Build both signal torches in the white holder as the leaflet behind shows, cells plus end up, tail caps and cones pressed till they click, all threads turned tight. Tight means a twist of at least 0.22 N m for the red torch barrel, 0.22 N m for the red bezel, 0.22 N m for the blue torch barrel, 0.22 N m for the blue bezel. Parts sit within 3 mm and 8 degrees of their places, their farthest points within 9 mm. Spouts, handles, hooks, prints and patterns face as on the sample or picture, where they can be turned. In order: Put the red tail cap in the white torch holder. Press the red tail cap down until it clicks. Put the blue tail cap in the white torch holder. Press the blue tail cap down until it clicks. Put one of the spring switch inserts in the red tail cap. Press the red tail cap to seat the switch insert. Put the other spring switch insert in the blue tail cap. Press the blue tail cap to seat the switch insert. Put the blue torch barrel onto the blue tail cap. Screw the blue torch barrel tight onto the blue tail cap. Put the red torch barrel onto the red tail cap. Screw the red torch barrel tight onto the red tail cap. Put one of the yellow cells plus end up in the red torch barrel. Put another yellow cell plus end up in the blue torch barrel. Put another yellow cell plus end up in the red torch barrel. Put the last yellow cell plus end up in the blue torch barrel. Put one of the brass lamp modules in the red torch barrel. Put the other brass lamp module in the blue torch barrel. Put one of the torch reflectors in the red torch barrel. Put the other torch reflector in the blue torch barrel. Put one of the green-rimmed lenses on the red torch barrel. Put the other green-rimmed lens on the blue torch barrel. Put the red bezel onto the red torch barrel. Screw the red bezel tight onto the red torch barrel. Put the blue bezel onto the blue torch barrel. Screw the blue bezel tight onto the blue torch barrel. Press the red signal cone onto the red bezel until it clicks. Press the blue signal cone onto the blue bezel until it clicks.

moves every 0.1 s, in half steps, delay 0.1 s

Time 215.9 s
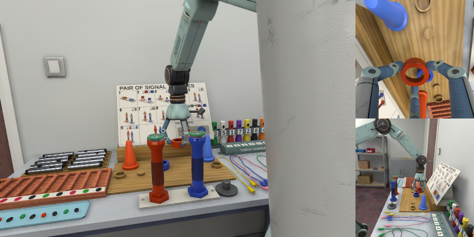C511 R500558446500600501449501414052t500466646i529517646m470517646e525442385

R481436424498450499500
R480438420498448499500
R479444417498446501500
R479448417498446501500
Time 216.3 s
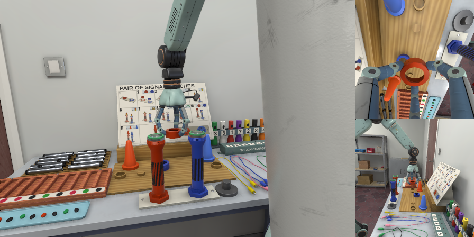C511 R496544429500600500485500401052t500466646i529517646m470517646e526425373

R479450415498448499500
R479452415498450499500
R476456413498452501500
R478462411498456501500
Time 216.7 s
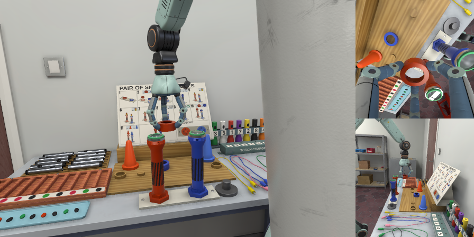C511 R492533410500600500525500403052t500466646i529517646m470517646e527413359

R478472413498464501500
R480482418498472501500
R484500442498482501500
R491512467500492500500
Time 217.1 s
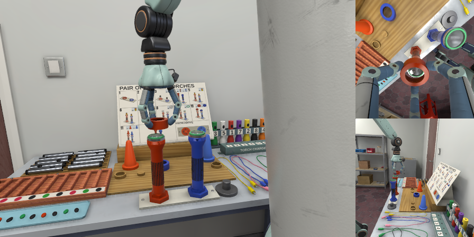C511 R487528392500600500548500412052t500466646i529517646m470517646e529405347

R496512487
R499504498498500501500
R500500500
hold
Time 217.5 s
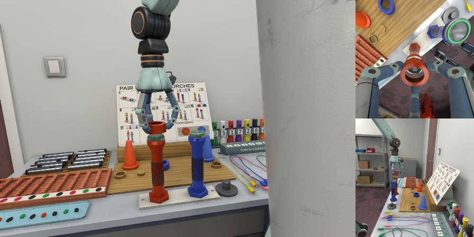C511 R486530389500600500550500413052t500466646i529517646m470517646e529405346

R500502500
R498508501
R498516501
R500520500
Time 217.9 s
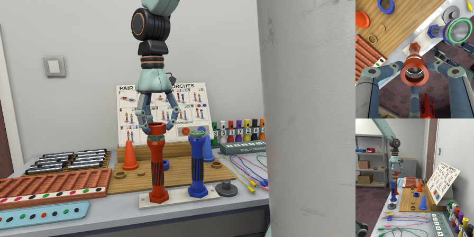C511 R486531389500600499550499413052t500466646i529517646m470517646e528405346

R500520500
R501518502
R500516500
R500512500
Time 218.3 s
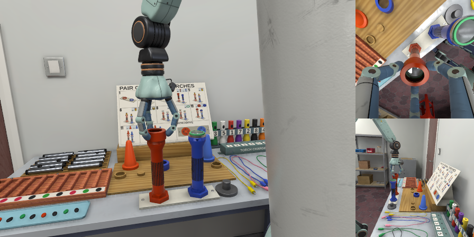C511 R486535389500600499550499413052t500466646i529517646m470517646e526407348

R500508500502504499500
R500504500502524499500
R499504498500550500500
R500504500500582500500
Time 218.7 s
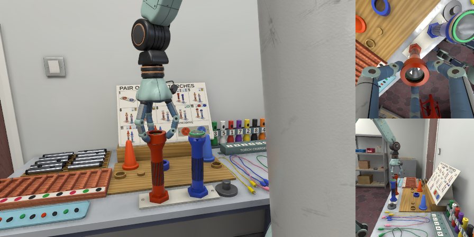C511 R486536389500600500539500408052t500467646i529517646m471517646e525408349

R500504500500608500500
R500504500500616500500
R500504500498616501500
R500504500498616501500
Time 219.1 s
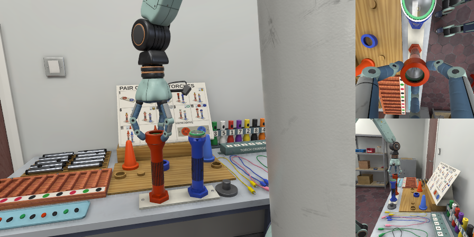C511 R486536389500600500462500407052t500467646i529516646m471518646e525408349

R500504500500618500500
R500504500499620498500
R500502500500620500500
R500502500500618500500
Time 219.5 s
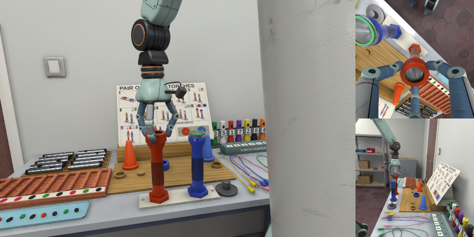C511 R486536389501600500404501471052t500467646i529516646m471518646e525408349

R500504500500616500500m517488493
R500504500500616500500
R500502500500616500500
R500502500500618500500
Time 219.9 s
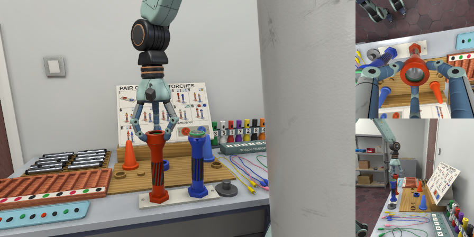C511 R486537389501600500416501555052t500467646i529516646m471517646e525408349

R500502500501620502500
R500502500501618502500
R500502500500618500500
R500502500500618500500
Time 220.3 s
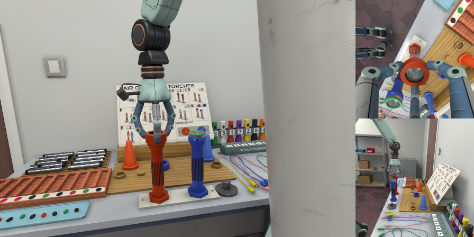C511 R486537389500600500490500600052t500467646i529516646m471517646e525408349

R500502500500618500500
R500502500500618500500
R500502500500620500500
R500502500500618500500
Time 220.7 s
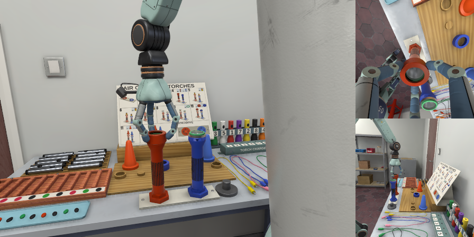C511 R486537389501600500571500570052t500466646i529516646m471517646e525408349

R500502500500616500500
R500502500500618500500
R500502500500612500500
R500502500502594499500
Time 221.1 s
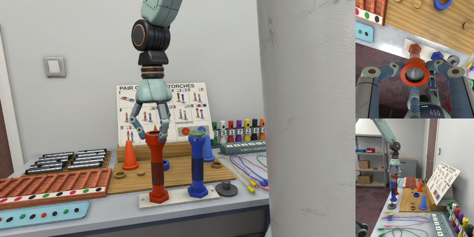C511 R486537389500600499600500491052t500467646i529516646m471517646e525408349

R500502500502568499500m516487493
R500502500500536500500
hold
hold
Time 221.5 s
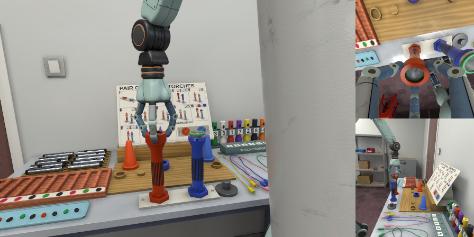C511 R486537389500600500587500451052t500466646i529517646m470517646e525408349

Rt500511497i487493496m513491496
Rt500504499i496497499m505497499
R500502500500494500500t500499500i501500500m499501500
R500500500500486500500t500497500i503501500m497501500
R499500498499464498500t500495500i504502500m496502500
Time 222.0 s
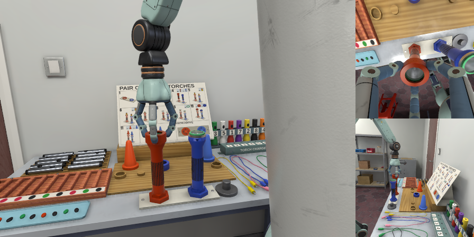C511 R486537389500600500589500454055t500465646i530517646m469518647e525408349

R499500498499440498500t500494500i505503500m496503500
R500500500500416500500m497502500
R501500502500394500500t500498500m499501500
R500500500500386500500
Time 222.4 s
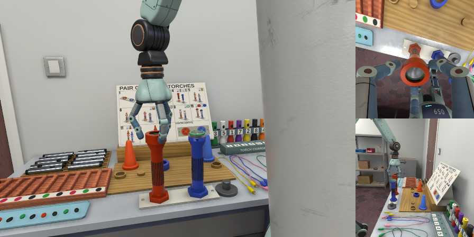C511 R486537389501600500600499504065t500459646i535520646m465520646e525408349

R500500500498384501500
R500500500498384501500
R500500500500386500500
R500500500500384500500
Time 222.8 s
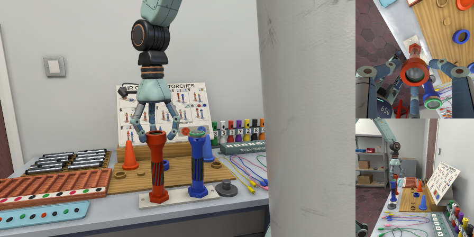C511 R486537389501600500561500579065t500459646i535520646m465520646e525408349

R500500500500386500500
R500500500500386500500
R500500500500384500500
R500500500500386500500
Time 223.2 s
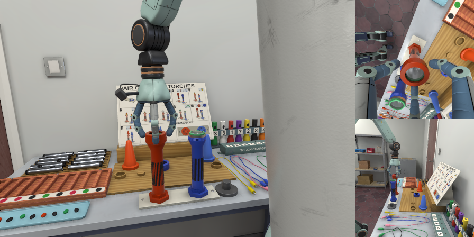C511 R486537389501600500479500598065t500459646i535520646m465520646e525408349

R500500500500386500500
R500500500499386498500
R500500500499386498500
R500500500498386501500
